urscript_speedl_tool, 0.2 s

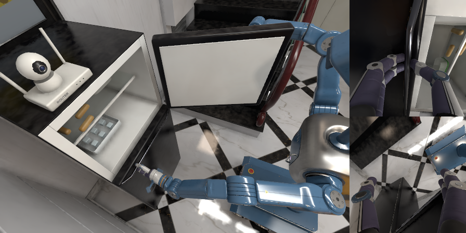R 367 692 870, -1 100 0, 55 0 -83, 126, tips 0 -75 146, 12 74 147, -12 74 147. L -290 846 304, -87 0 50, 0 -100 0, 7, tips 0 12 145, 12 -12 146, -12 -12 146. Camera 1221, -9 80 59, 99 11 0

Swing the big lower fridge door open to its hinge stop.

speedl(in_tool([-0.001, -0.002, 0.000, 0.00, 0.00, 0.00]), a=5) # right
rq_move(0) # right
set_thumb([0.000, 0.000, 0.000]) # right
set_index([0.000, 0.000, 0.000]) # right
set_middle([0.000, 0.000, 0.000]) # right
speedl(in_tool([-0.006, 0.000, -0.045, 0.01, -0.03, -0.02]), a=5) # left
rq_move(255) # left
set_thumb([0.000, 0.000, 0.000]) # left
set_index([0.000, 0.000, 0.000]) # left
set_middle([0.000, 0.000, 0.000]) # left
